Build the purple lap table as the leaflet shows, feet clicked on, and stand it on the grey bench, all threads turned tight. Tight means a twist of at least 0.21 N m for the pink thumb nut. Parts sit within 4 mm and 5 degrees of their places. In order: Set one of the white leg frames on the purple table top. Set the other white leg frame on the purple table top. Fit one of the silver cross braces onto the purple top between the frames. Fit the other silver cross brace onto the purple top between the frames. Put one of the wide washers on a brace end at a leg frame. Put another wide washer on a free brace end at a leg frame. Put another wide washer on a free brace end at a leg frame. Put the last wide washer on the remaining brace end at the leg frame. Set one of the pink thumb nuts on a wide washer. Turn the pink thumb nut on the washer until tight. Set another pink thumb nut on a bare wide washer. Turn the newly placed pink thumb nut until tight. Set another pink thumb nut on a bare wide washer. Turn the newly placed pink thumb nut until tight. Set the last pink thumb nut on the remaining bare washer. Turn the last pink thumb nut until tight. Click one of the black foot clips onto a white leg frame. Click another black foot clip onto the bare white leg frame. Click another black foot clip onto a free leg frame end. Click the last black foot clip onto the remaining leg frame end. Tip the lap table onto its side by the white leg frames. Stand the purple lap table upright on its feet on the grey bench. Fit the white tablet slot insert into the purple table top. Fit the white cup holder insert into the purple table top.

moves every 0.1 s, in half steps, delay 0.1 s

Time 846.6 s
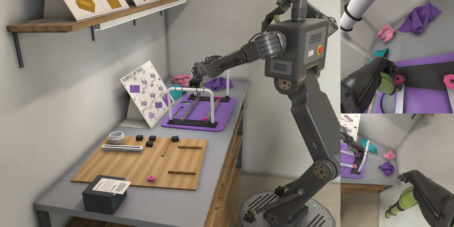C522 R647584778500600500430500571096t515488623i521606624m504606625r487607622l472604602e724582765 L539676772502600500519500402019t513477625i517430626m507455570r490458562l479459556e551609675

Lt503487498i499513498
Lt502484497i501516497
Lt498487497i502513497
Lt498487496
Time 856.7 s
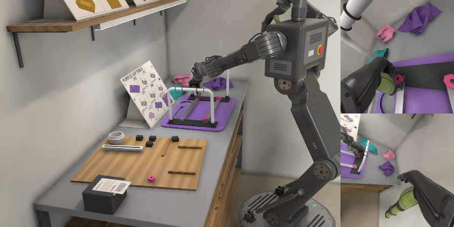C522 R647584778500600500430500571096t515488623i521606624m504606625r487607622l472604602e724582765 L539676772502600500519500402013t515473624i516435625m507455570r490458562l479459556e551609675

Lt497486497i504513496
Lt496485497
Lt496484497i504514496
Lt497483497i503514496
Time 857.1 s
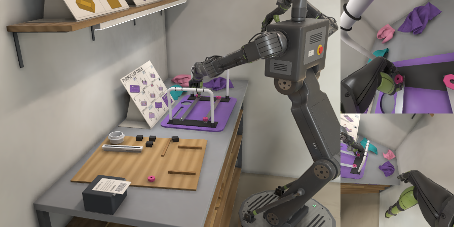C522 R647584778500600500430500571096t515488623i521606624m504606625r487607622l472604602e724582765 L539676772502600500519500402012t510473625i520436625m507455570r490458562l479459556e551609675

Lt499482497i503515496
Lt500482498
Lt502482498i499514497
Lt496497500i504500501
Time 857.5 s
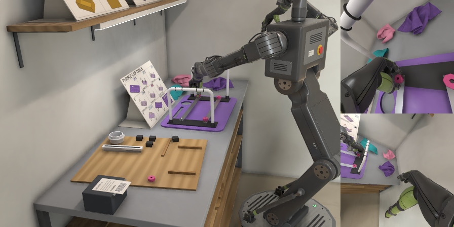C522 R647584778500600500430500571096t515488623i521606624m504606625r487607622l472604602e724582765 L539676772502600500519500402006t502469625i527441625m507455570r490458562l479459556e551609675

Lt495500499i505497500
Lt497501500i504495500
Lt503505500i499493500
Lt510508500i491491500
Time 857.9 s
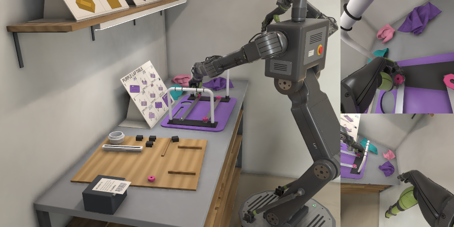C522 R647585778500600500430500571096t515488623i521606624m504606625r487607622l472604602e724582765 L539676773502600500519500402008t497470625i532438625m507455570r490458562l479459556e551609675

Lt516508500i486492500
Lt514504500i486496500
Lt509498499i492503499
Lt504490498i497511498
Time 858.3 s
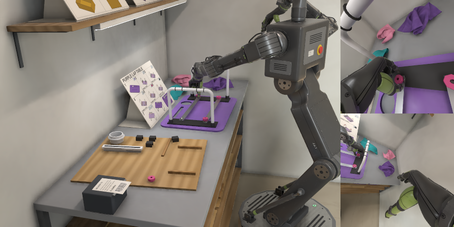C522 R647584778500600500430500571096t515488623i521606624m504606625r487607622l472604602e725582765 L539676772502600500519500402019t513477625i517430626m507455570r490458562l479459556e551609675

Lt502485497i501515497
Lt499486497i502514497
Lt498486497
Lt497486497i503513497
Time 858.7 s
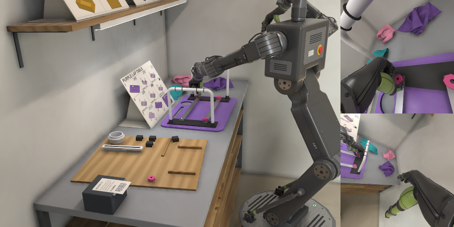C522 R647584778500600500430500571096t515488623i521606624m504606625r487607622l472604602e724582765 L539676772502600500519500402013t514474624i516435625m507455570r490458562l479459556e551609675

Lt497485497i504513496
Lt497484497i505514496
Lt497482497i504514496
Lt498482497i503514496
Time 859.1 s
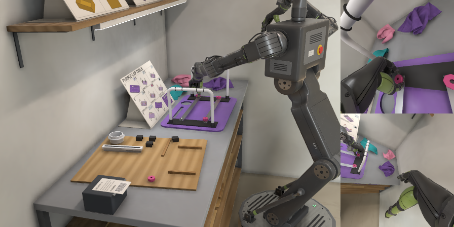C522 R647584778500600500430500571096t515488623i521606624m504606625r487607622l472604602e724582765 L539676772502600500519500402011t508473625i523437625m507455570r490458562l479459556e551609675

Lt499481497i501514496
Li500514496
Lt496496500i504501501
Lt496499500i505497501
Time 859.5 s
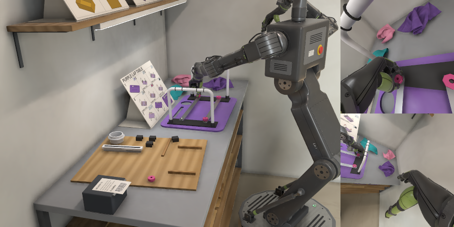C522 R647584778500600500430500571096t515488623i521606624m504606625r487607622l472604602e724582765 L539676772502600500519500402005t500469625i529442625m507455570r490458562l479459556e551609675

Lt496501500i505496500
Lt499503500i501494500
Lt507506500i494492500
Lt514508500i487492500
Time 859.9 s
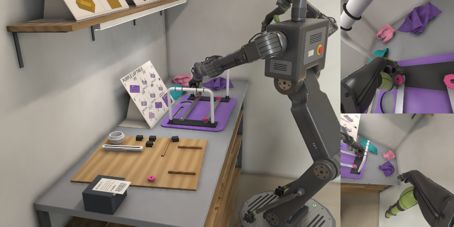C522 R647585778500600500430500571096t515488623i521606624m504606625r487607622l472604602e724582765 L539676773502600500519500402011t499472625i531435626m507455570r490458562l479459556e551609675

Lt516507500i485494500
Lt511501499i489500499
Lt505493499i495508499
Lt502486497i500514497
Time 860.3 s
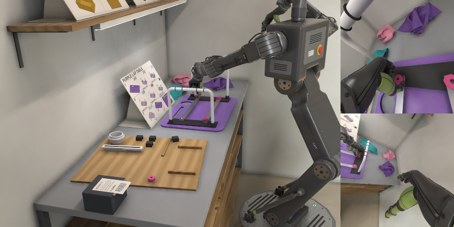C522 R647584778500600500430500571096t515488623i521606624m504606625r487607622l472604602e724582765 L539676772502600500519500402016t515475624i515432625m507455570r490458562l479459556e551609675

Lt501485497i501515497
Lt498486497i502514497
L500498496t497486497i503513497
Lt496485497i504513496
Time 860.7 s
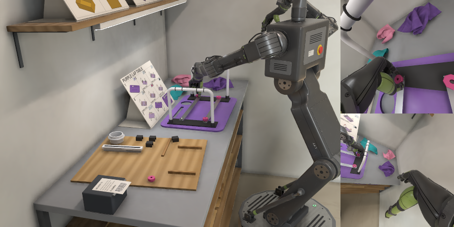C522 R647584778500600500430500571096t515488623i521606624m504606625r487607622l472604602e724582765 L539676773502600500519500402013t514473625i516435625m507455570r490458562l479459556e551609675

Li505514496
Lt497484497i505514496
Lt498483497i504515496
Lt499482497i502515496
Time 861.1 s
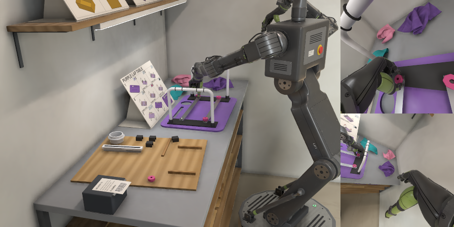C522 R647584778500600500430500571096t515488623i521606624m504606625r487607622l472604602e724582765 L539676772502600500519500402010t507471625i525438625m507455570r490458562l479459556e551609675

Lt500482498i499515496
hold
Lt495499500i503499500
Lt495501500i505496500
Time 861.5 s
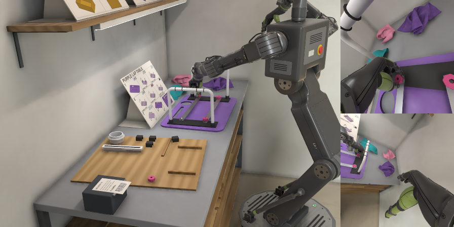C522 R647584778500600500430500571096t515488623i521606624m504606625r487607622l472604602e724582765 L539676772502600500519500402004t500468625i529442625m507455570r490458562l479459556e551609675

Lt497503500i503495500
Lt504506499i497493500
Lt512508500i490492500
Lt516508499i485493500
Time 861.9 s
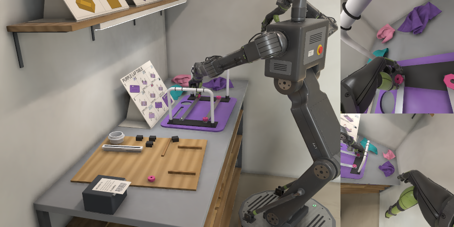C522 R647585778500600500430500571096t515488623i521606624m504606625r487607622l472604602e724582765 L539677772502600500519500402013t502473625i528434625m507455570r490458562l479459556e551609675

Lt513504500i487497500
Lt508496499i493504499
Lt504488498i499512498
Lt502484497i501516497
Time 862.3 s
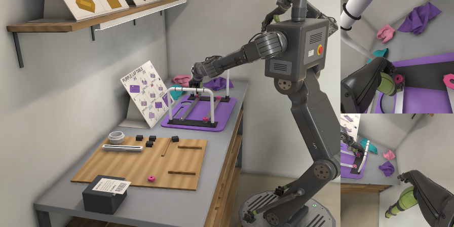C522 R647584778500600500430500571096t515488623i521606624m504606625r487607622l472604602e724582765 L539677772502600500519500402014t515473624i515433625m507455570r490458562l479459556e551609675

Lt498487497i502514497
Lt497487497
Lt497487497i504514496
Lt497486497i505514496
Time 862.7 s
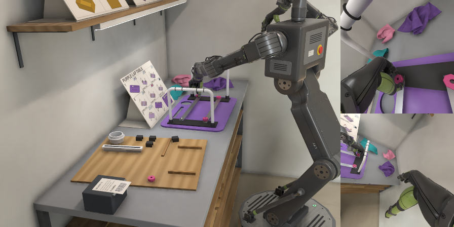C522 R647584778500600500430500571096t515488623i521606624m504606625r487607622l472604602e724582765 L539676772502600500519500402012t512473624i516435625m507455570r490458562l479459556e551609675

Lt497485497i505514496
Lt498483497i504515496
Lt499483498i502515496
Lt500483498i501515496
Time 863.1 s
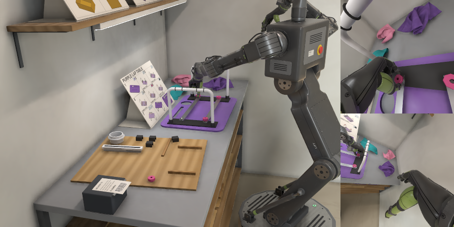C522 R647584778500600500430500571096t515488623i521606624m504606625r487607622l472604602e724582765 L539676772502600500519500402008t504470624i525439625m507455570r490458562l479459556e551609675

Lt502483498
Lt497498500i504500500
Lt496501500i505497500
Lt496502500i504496501
